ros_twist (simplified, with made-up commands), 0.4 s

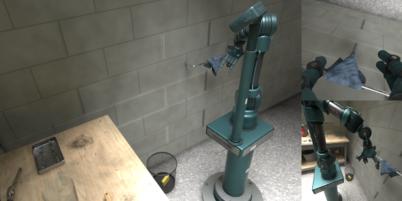R 330 -235 1053, 29 -22 -93, -10 96 -26, 89, tips 0 -55 145, 35 102 129, 12 53 146, -12 53 147, -35 100 132. Camera -678 1116 1826, 71 -43 -56, -56 -82 -7

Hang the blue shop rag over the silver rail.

finished: true
